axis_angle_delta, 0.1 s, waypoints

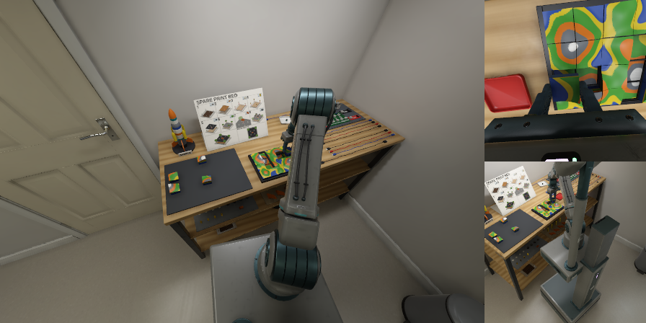R 596 -252 65, -1 1 -100, -13 99 1, 44. Base. Camera 0 135 715, 64 -13 -75, -19 -98 0

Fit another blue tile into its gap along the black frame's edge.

position: 0.0 0.0 -0.3; rotation: 0.25 0.13 -0.96 0.1; gripper: 3.4
base: 0.0 0.0 0.0
